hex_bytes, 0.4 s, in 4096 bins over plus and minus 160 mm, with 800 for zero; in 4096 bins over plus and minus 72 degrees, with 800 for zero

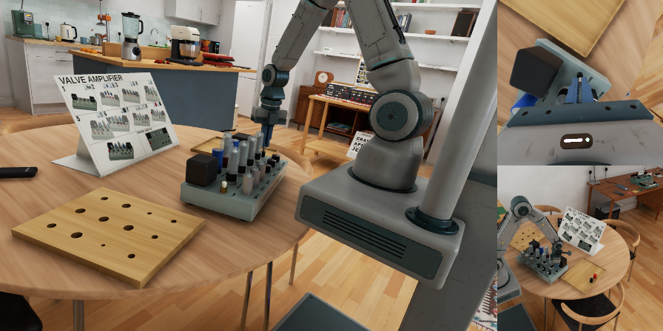R 94 289 1001, 0 100 0, 95 0 31, 5. Base. Camera 1128, 5 35 93, 99 -13 0

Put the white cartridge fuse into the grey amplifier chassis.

8047FD875800800800FF8800800800
